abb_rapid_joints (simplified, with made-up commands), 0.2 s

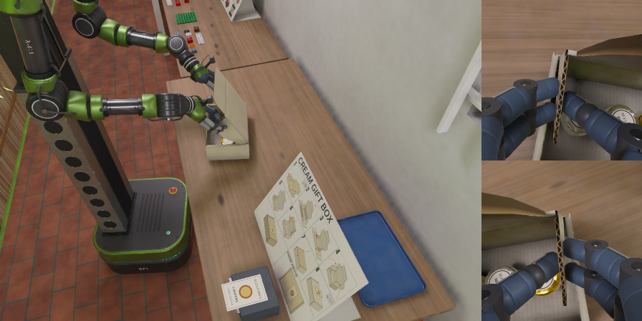R joints -10 -20 100 51 -40 61, 478 -115 169, 69 -3 -72, -9 -100 -4, 0, tips 0 -8 145, 12 8 146, -12 8 147. L joints -11 -19 100 52 -41 61, 480 105 170, 69 1 -72, 6 -100 5, 0, tips 0 6 145, 12 -9 146, -12 -10 147. Torso joints 826. Base. Camera 549 -1087 1052, -1 67 -74, 100 -4 -4
T_ROB_R: MoveAbsJ [-10.2,-19.7,99.8,51.4,-39.9,60.6], v10, fine, tool0;
T_ROB_R: g_MoveTo 0.0;
T_ROB_R: Set_thumb [0.0,-7.6,144.9];
T_ROB_R: Set_index [11.5,8.2,146.4];
T_ROB_R: Set_middle [-11.5,7.6,147.5];
T_ROB_L: MoveAbsJ [-11.1,-18.9,99.5,51.6,-40.8,60.8], v10, fine, tool0;
T_ROB_L: g_MoveTo 0.0;
T_ROB_L: Set_thumb [0.0,6.0,145.2];
T_ROB_L: Set_index [11.5,-9.1,146.2];
T_ROB_L: Set_middle [-11.5,-9.7,146.7];
Set_torso [826.0];
Set_base [0.0,0.0,0.0];

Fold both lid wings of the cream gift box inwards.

T_ROB_R: MoveAbsJ [-10.8,-22.2,93.3,69.0,-32.0,36.3], v400, fine, tool0;
T_ROB_R: Set_thumb [0.0,-0.3,141.1];
T_ROB_R: Set_index [11.5,3.7,144.9];
T_ROB_R: Set_middle [-11.5,-3.3,142.8];
T_ROB_L: MoveAbsJ [-11.9,-21.3,93.1,68.0,-32.8,37.7], v400, fine, tool0;
T_ROB_L: Set_thumb [0.0,-1.7,141.8];
T_ROB_L: Set_index [11.5,-2.9,144.0];
T_ROB_L: Set_middle [-11.5,0.1,142.7];
Set_base [0.1,-0.2,0.0];
